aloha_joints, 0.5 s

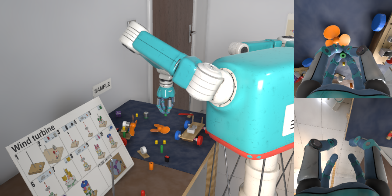R joints 75 55 -65 129 89 -92 91, 340 -169 159, 0 1 -100, 100 -4 0, 37, tips 0 -25 123, 25 0 123, 0 25 124, -25 0 123. L joints 108 43 -116 103 -73 53 -28, 448 150 102, 1 0 -100, -12 -99 0, 7, tips 0 10 123, 10 0 123, 0 -10 123, -10 0 123. Torso joints 421. Base. Camera -645 873 689, 81 -46 -37, -50 -87 -1
[1.885, 0.754, -2.021, 1.790, -1.276, 0.918, -0.487, 0.06, 0.000, 0.010, 0.123, 0.010, 0.000, 0.123, 0.000, -0.010, 0.123, -0.010, 0.000, 0.123, 1.310, 0.959, -1.131, 2.249, 1.560, -1.608, 1.587, 0.29, 0.000, -0.025, 0.123, 0.025, 0.000, 0.123, 0.000, 0.025, 0.124, -0.025, 0.000, 0.123, 0.421, 0.000, 0.000, 0.000]

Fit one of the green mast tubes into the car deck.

[1.995, 0.589, -1.949, 1.908, -1.266, 0.905, -0.256, 0.00, 0.000, 0.001, 0.118, -0.004, 0.000, 0.115, 0.000, 0.003, 0.116, 0.004, 0.000, 0.115, 1.311, 0.961, -1.129, 2.251, 1.562, -1.608, 1.587, 0.29, 0.000, -0.025, 0.123, 0.025, 0.000, 0.123, 0.000, 0.025, 0.124, -0.025, 0.000, 0.123, 0.420, 0.000, 0.000, 0.000]
